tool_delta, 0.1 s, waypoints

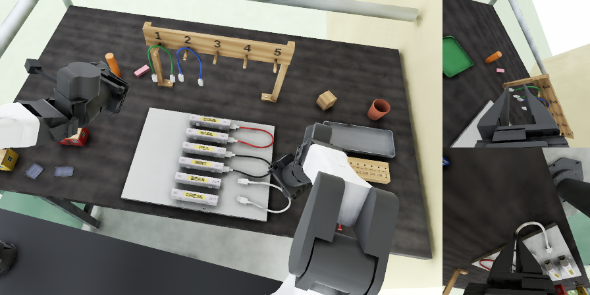R 201 754 244, -22 96 18, -76 -5 -64, 3. L -284 569 499, 14 46 87, 46 -81 36, 30. Camera 781, 3 89 45, 100 -3 0

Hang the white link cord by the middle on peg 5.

R478503475515500485497 L500501500499501500500
